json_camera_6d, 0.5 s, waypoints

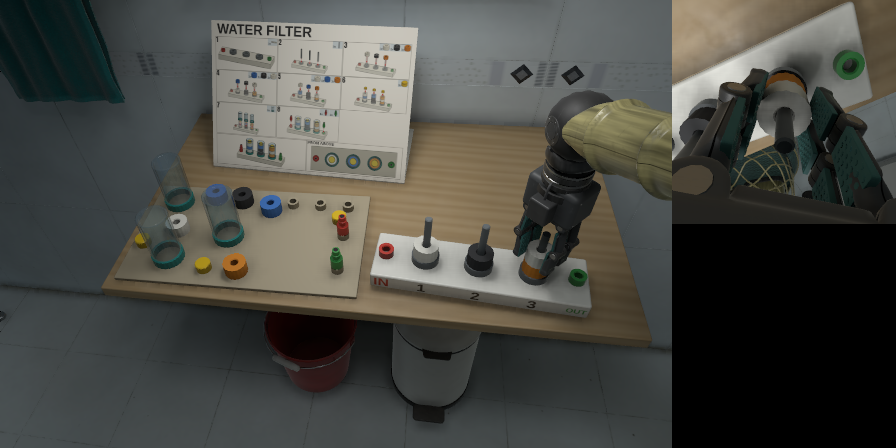R 319 40 810, 6 70 72, 59 55 -58, 38. Base. Camera 722, -6 -70 -72
{"arm": {"position": [0.319, 0.040, 0.810], "rotation": [0.802, -0.458, 0.383, 0.595, 0.552, -0.584], "gripper": 0.038}, "base": [0.000, 0.000, 0.000]}

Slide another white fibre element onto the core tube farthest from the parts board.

{"arm": {"position": [0.319, 0.041, 0.811], "rotation": [0.802, -0.459, 0.382, 0.595, 0.553, -0.583], "gripper": 0.058}, "base": [0.000, 0.000, 0.000]}
